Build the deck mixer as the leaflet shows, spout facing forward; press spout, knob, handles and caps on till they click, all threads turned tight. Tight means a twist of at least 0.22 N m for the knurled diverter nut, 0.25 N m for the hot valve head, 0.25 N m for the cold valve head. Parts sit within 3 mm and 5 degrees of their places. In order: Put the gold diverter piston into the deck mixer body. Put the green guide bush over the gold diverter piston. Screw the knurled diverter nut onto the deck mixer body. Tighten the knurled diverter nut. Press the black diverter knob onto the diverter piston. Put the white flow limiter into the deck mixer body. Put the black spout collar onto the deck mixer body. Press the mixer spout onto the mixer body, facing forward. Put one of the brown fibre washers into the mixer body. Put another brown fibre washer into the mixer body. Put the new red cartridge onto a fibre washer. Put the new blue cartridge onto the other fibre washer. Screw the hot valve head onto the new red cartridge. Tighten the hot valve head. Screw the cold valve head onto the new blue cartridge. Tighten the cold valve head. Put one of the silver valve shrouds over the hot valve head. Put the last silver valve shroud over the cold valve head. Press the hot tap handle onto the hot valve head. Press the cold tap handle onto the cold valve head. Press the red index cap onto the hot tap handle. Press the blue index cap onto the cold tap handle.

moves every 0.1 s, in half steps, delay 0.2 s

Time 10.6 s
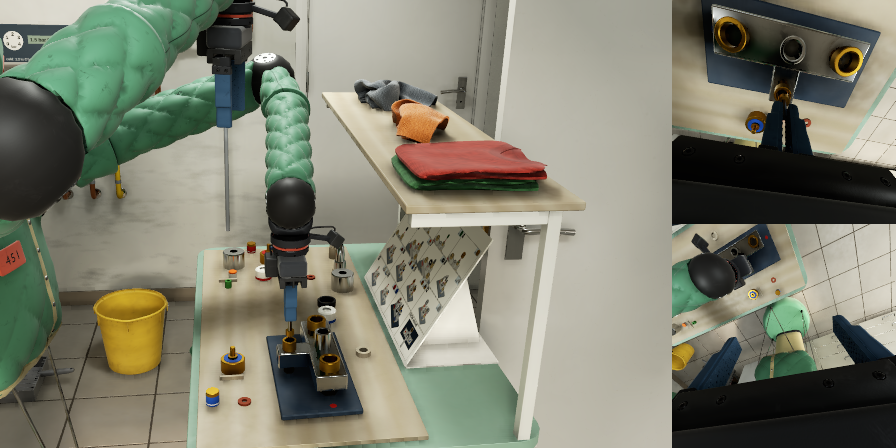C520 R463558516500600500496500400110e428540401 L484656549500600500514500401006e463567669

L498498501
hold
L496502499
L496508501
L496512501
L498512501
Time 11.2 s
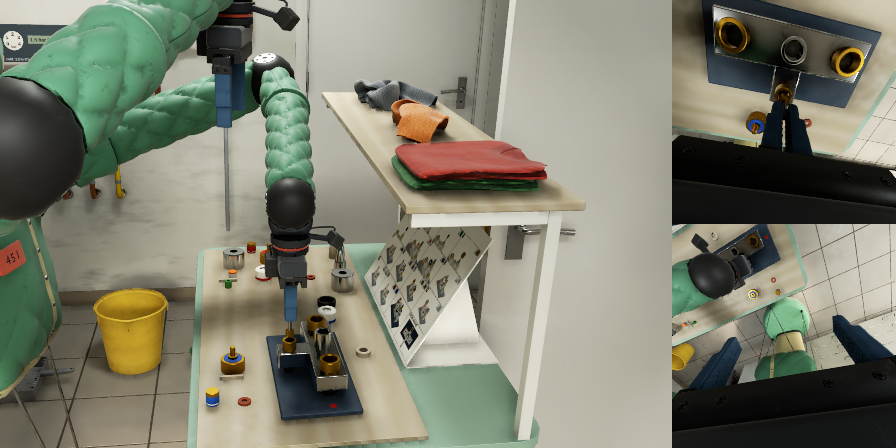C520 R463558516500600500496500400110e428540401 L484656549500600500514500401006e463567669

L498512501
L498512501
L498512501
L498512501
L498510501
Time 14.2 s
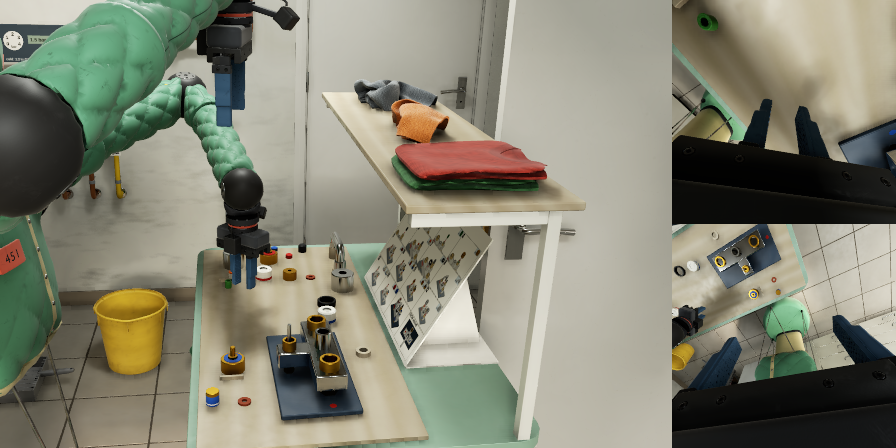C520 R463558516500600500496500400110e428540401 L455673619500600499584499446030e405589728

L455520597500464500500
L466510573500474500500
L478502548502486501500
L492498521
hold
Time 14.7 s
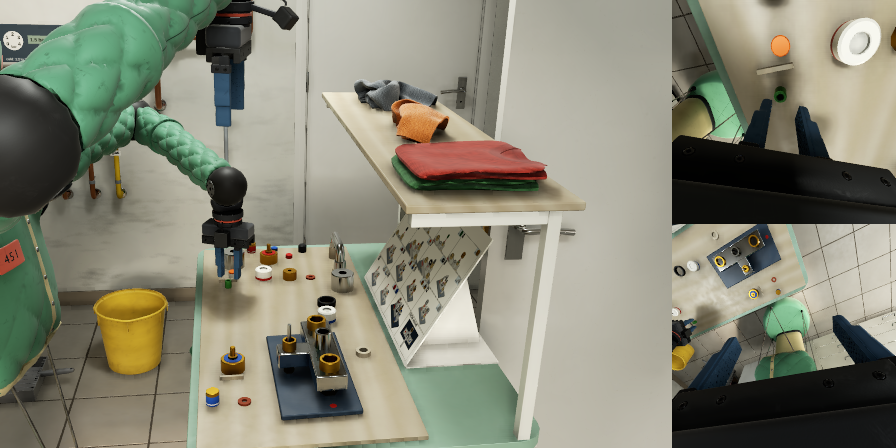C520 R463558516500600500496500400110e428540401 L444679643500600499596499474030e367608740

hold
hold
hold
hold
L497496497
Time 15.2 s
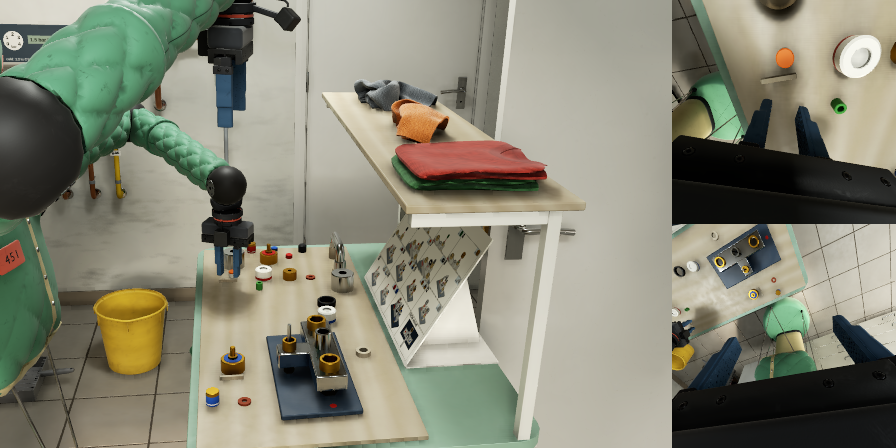C520 R463558516500600500496500400110e428540401 L444679645500600500597500475030e363609740

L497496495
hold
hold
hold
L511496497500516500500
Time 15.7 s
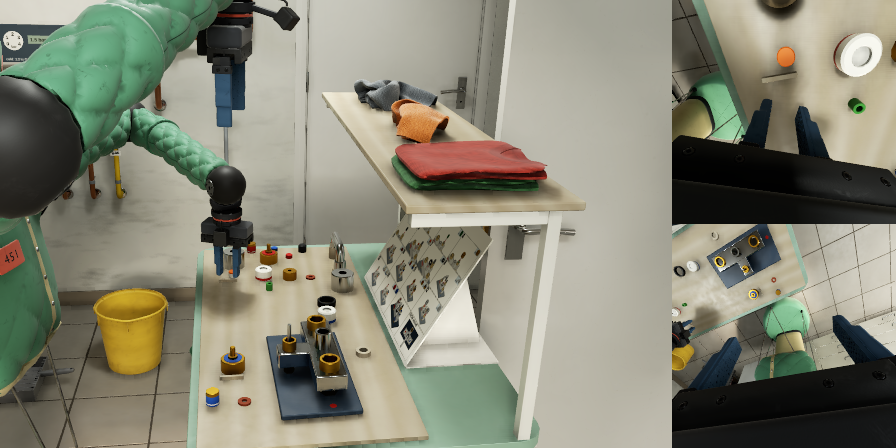C520 R463558516500600500496500400110e428540401 L444679644500600500597500474030e363609740

L524496497500532500500
L535496496500546500500
L541498495500558500500
L541498495500562500500
L541496495500564500500
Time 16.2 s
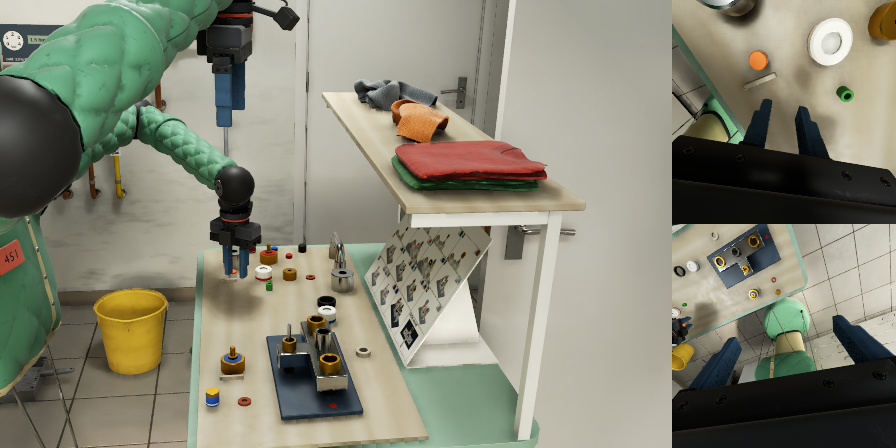C520 R463558516500600500496500400110e428540401 L449679644500600500587500451030e368607740

L539496495500566500500
L541496495501566498500
L539496495501562498500e545478490
L539496495500560500500e547476489
L533496495500548500500e543482488
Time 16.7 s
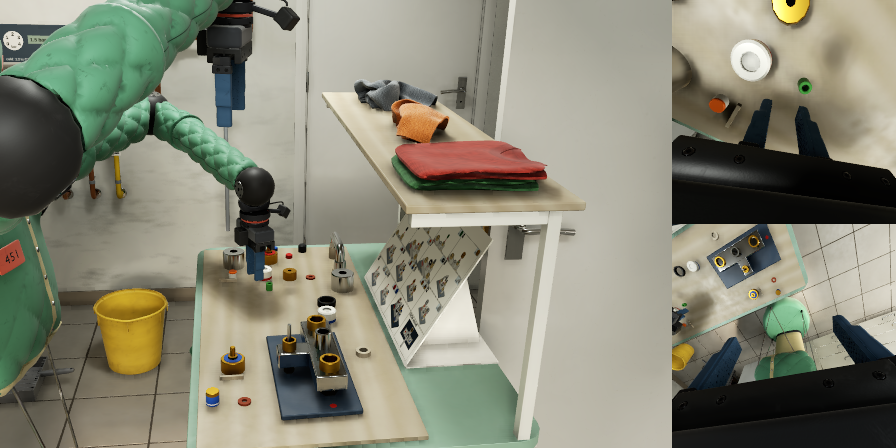C520 R463558516500600500496500400110e428540401 L461679643500600500545500411030e379603738

L524498497500536500500e531488493
L513496498501520498500
hold
hold
hold
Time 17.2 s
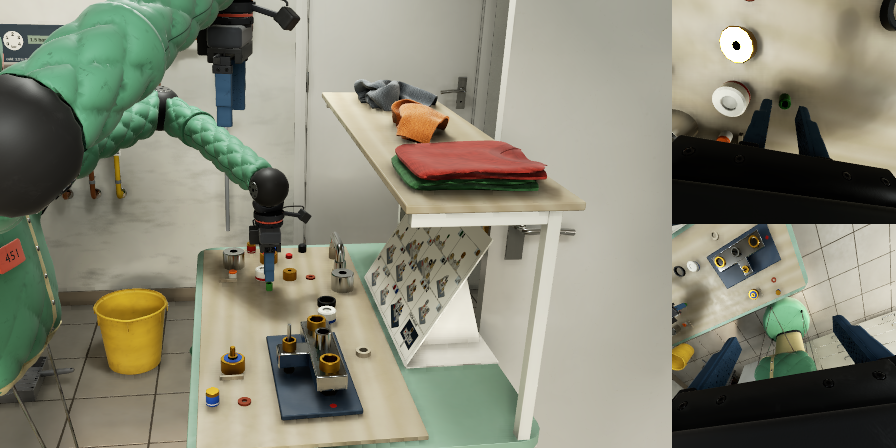C520 R463558516500600500496500400110e428540401 L468679642500600500513500401030e386599736

L499516498
L499532498
L499530498
L499512498
L499502498
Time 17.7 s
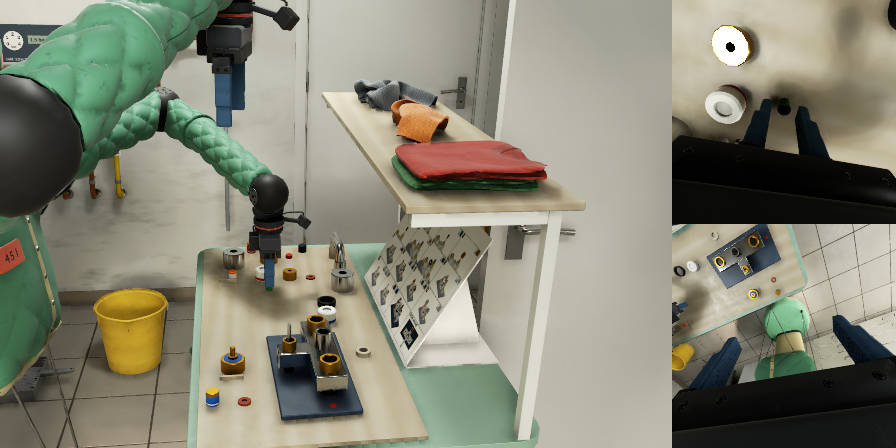C520 R463558516500600500496500400110e428540401 L468683642500600500513500401030e387600736

hold
hold
L499496498500500500482
hold
hold
hold
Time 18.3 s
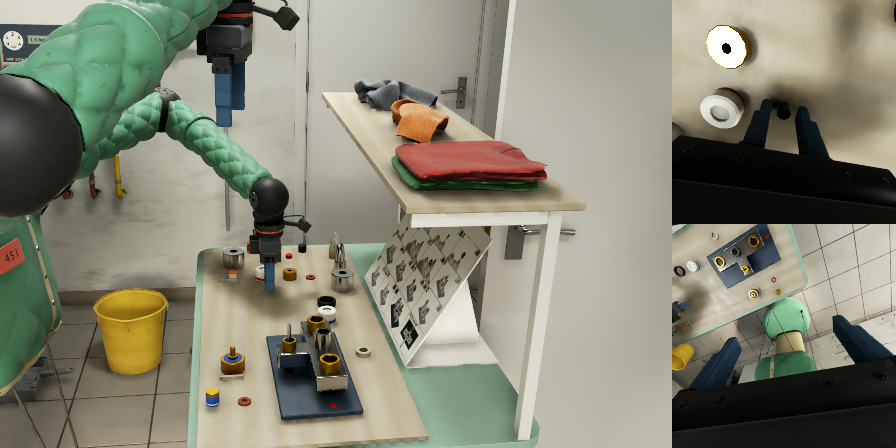C520 R463558516500600500496500400110e428540401 L468684642500600500513500401030e388600736

L496496499
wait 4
L499496498500500500497
hold
hold
L498482499
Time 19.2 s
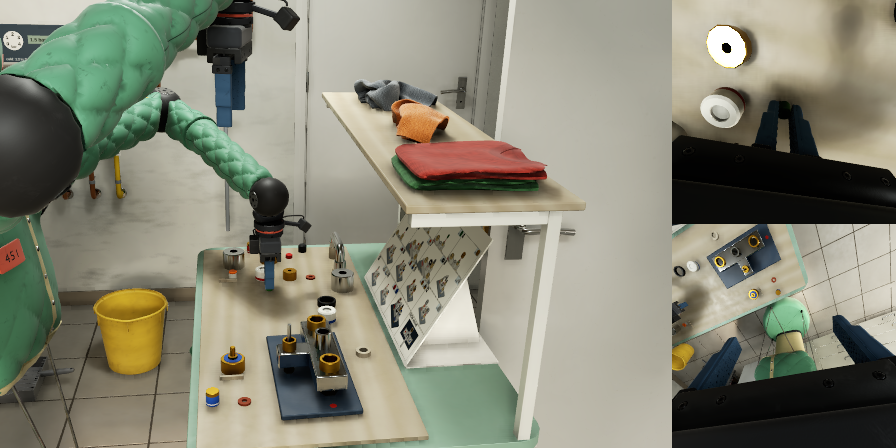C520 R463558516500600500496500400110e428540401 L468684642500600500513500401014e388600736

L498468493
L506464458
L513466418e591460468
L518466391e618448453
L521462379e628448440
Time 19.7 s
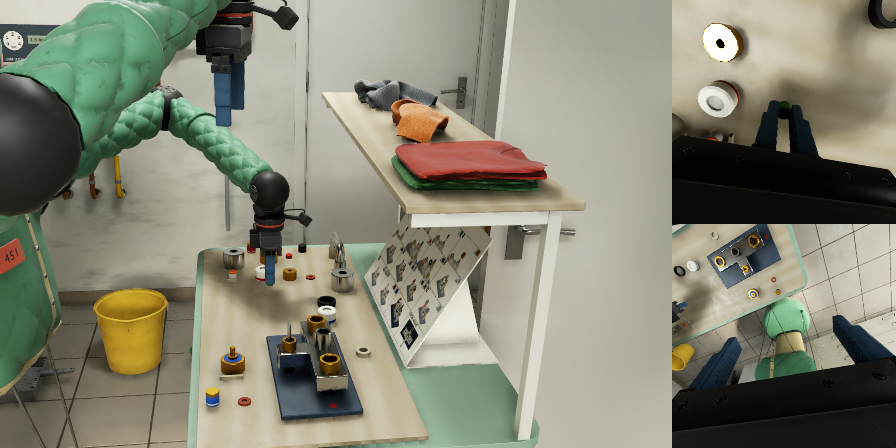C520 R463558516500600500496500400110e428540401 L469679637500600500513500401014e390599735

L520458375e629448429
L516458380e620456425
L516454380e616454417
L517456378e614458408
L519456378e604456408
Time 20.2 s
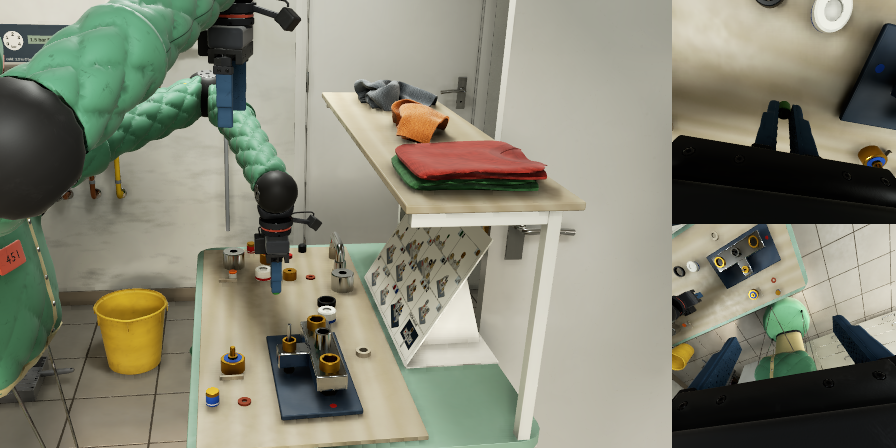C520 R463558516500600500496500400110e428540401 L474669606500600500513500401014e420585719

L519458378e597460403
L519458378e592466398
L520460377e588470392
L518462380e580474392
L518466382e571476392
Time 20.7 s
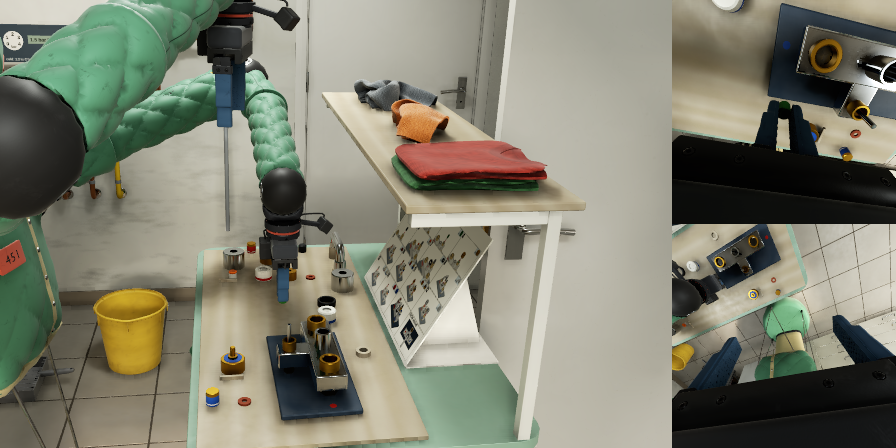C520 R463558516500600500496500400110e428540401 L479659574500600500513500401014e447573695

L514480404
L510494432
L504498466
hold
L497496503
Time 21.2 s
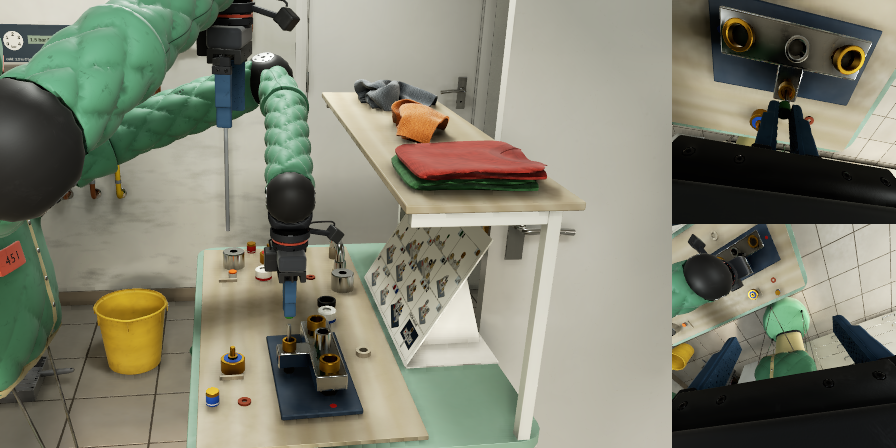C520 R463558515500600500496500400110e428540401 L483654549500600501513501401014e462567670

hold
hold
hold
L499498502
L499500504
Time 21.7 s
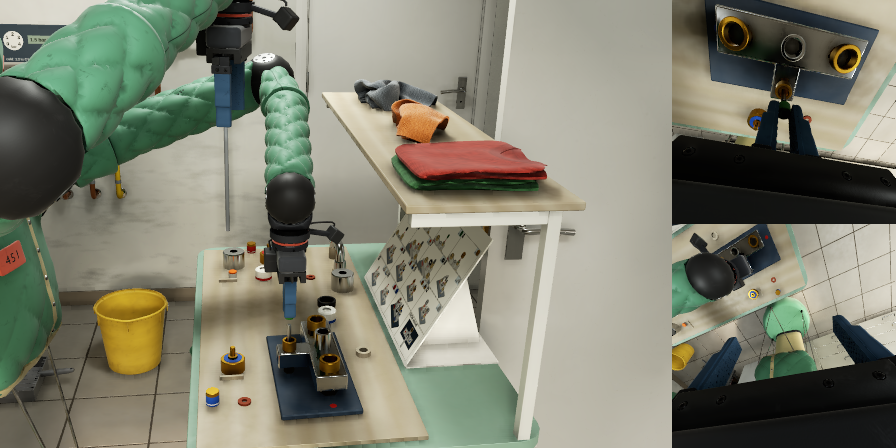C520 R463558516500600500496500400110e428540401 L483654549500600500513500401014e463567669

hold
L499498502
hold
hold
L496504499
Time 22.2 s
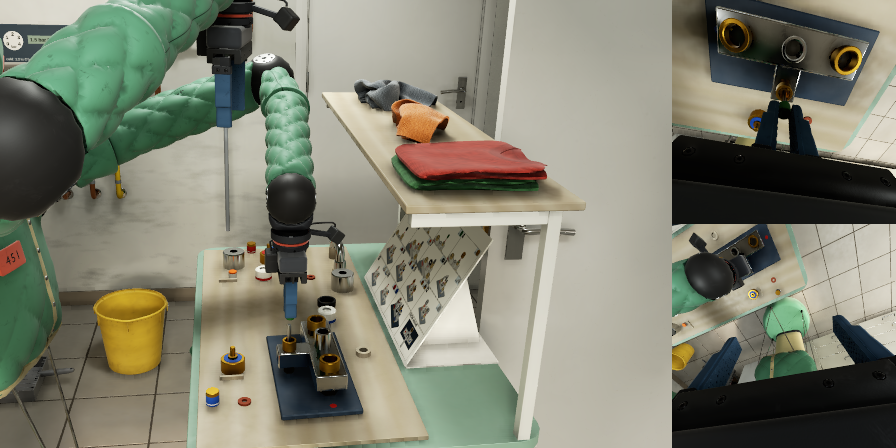C520 R463558516500600500496500400110e428540401 L484654549500600500513500401014e463568670

L496512499
L498514501
L498514501
L498520501
L498526501
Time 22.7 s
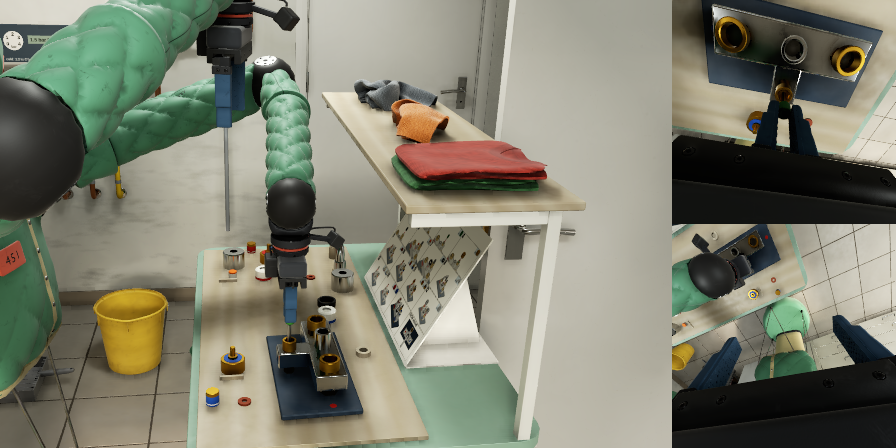C520 R463558516500600500496500400110e428540401 L484657549500600500513500401014e463569669

L498530501e511518491
L498528499
L498520499
L498512501
L498510501
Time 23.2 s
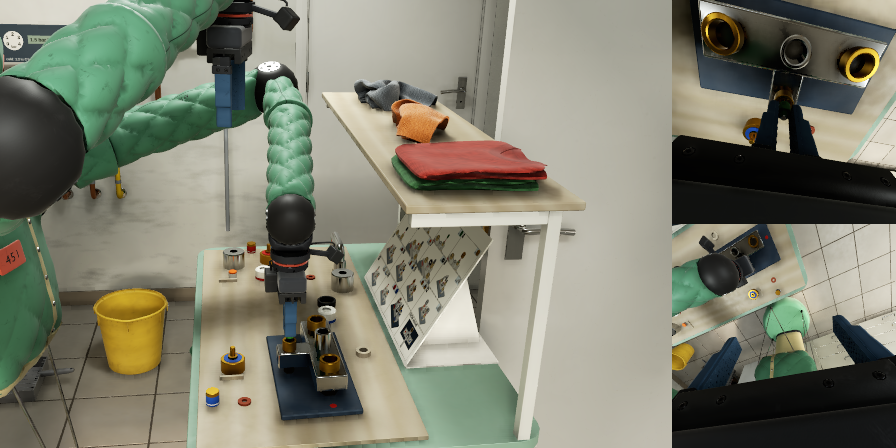C520 R463558516500600500496500400110e428539401 L484664549500600500513500401014e465572668

L498510501
hold
hold
hold
L498498501500498500511
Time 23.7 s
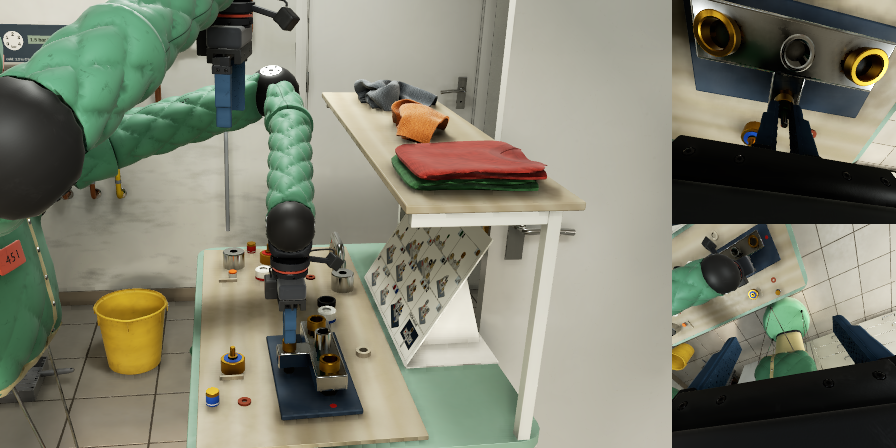C520 R463558516500600500496500400110e428539401 L483667549500600500513500401014e466574668

hold
L499498502500500500500
hold
L498480499
L498448499
L497434524500500500522e478476525
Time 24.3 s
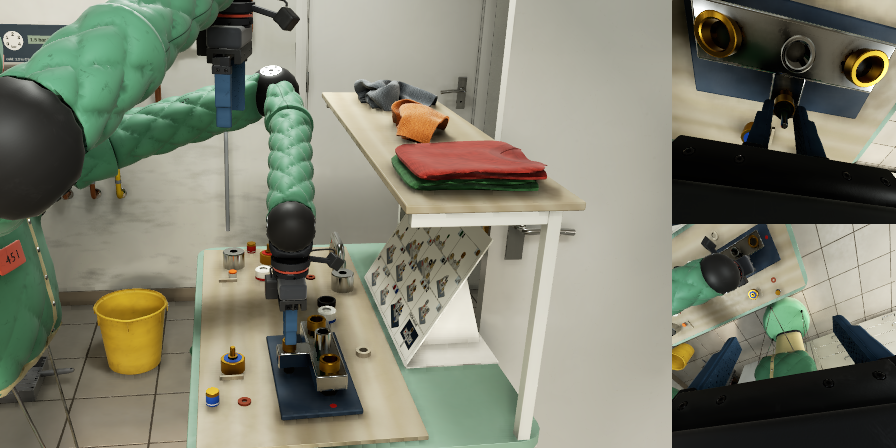C520 R463558516500600500496500400110e428539401 L484667549500600500514500401025e466574668

L494452565e459486561
L492478604e442506591
L491502624e434526606
L493518631e427534606
L493526631e422538602
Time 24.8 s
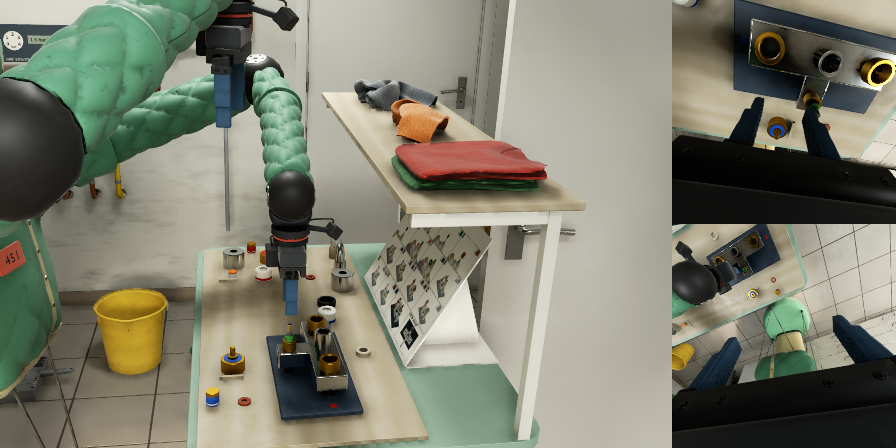C520 R463558515500600500496500400110e428540401 L483657564500600500514500401047e457570680

L491528629e418542595
L491528629e410540593
L492528627e408544586
L490528626e406546579
L491530629e404548572
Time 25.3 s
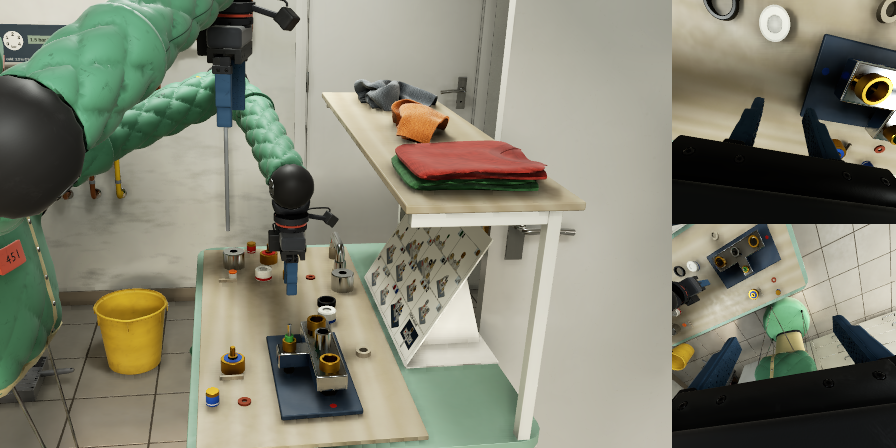C520 R463558516500600500496500400110e428540401 L482664598500600499514499401047e434579708

L491532629e402546565
L492530627e402544557
L492528627e405540547
L493526625e409540540
L494522619e415538533
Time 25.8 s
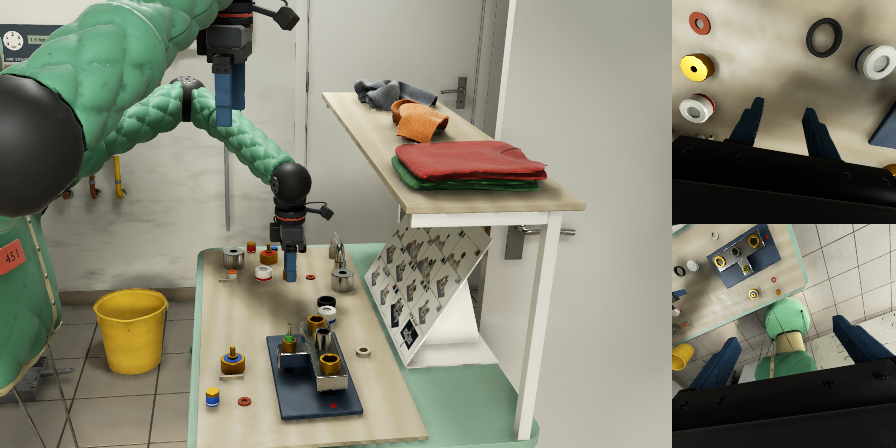C520 R463558516500600500496500400110e428540401 L480673633500600499514499401047e406591728

L494516600e436530521
L494510571
L497502539
hold
hold
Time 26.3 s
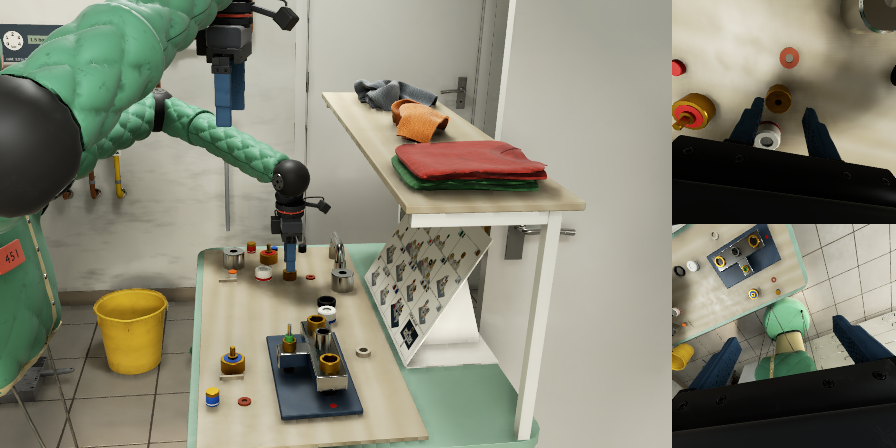C520 R463558516500600500496500400110e428540401 L479678658500600499514499401047e383600737

hold
hold
hold
hold
L497496497
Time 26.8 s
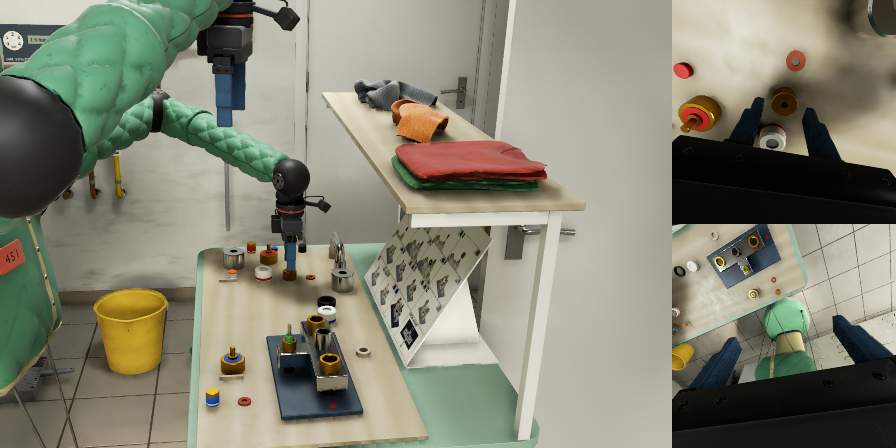C520 R463558516500600500496500400110e428540401 L479678659500600500514500401047e382601737

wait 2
L499496498
hold
L499498498
L497510497
L496522499
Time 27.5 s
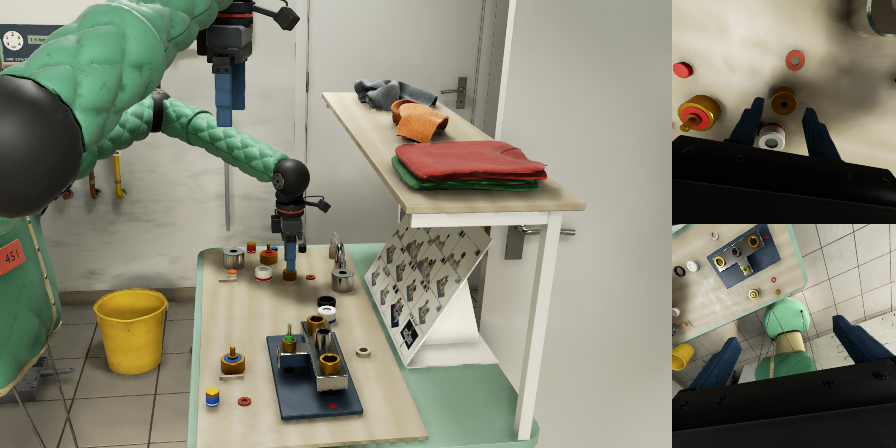C520 R463558516500600500496500400110e428540401 L479678659500600500514500401047e382601737

L498528499
L498526499
L499518498
L499508498
hold
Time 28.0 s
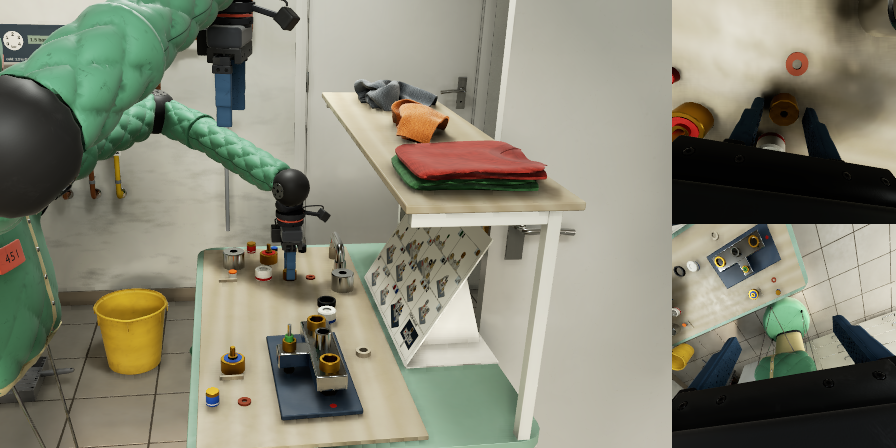C520 R463558516500600500496500400110e428540401 L479684659500600500514500401047e383602737

hold
L498496499500500500479
hold
hold
L497496497
hold
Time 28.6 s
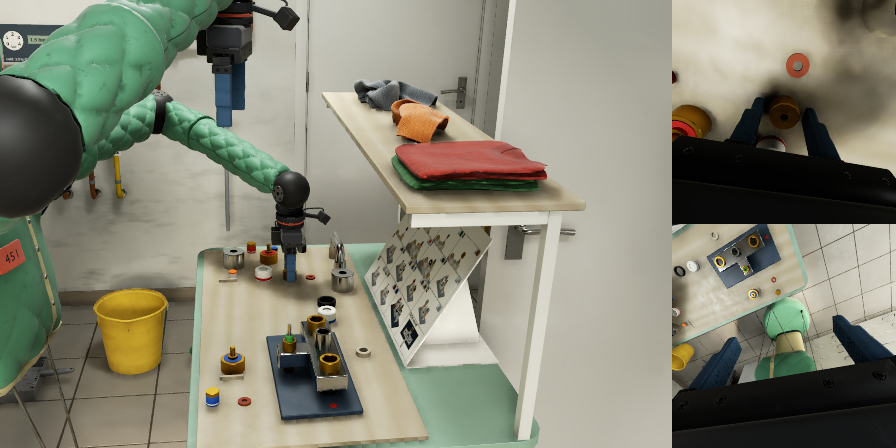C520 R463558516500600500496500400110e428540401 L479685659499600500514500401036e383602737

hold
L498496499501500498491
hold
L499496498500500500500
hold
hold
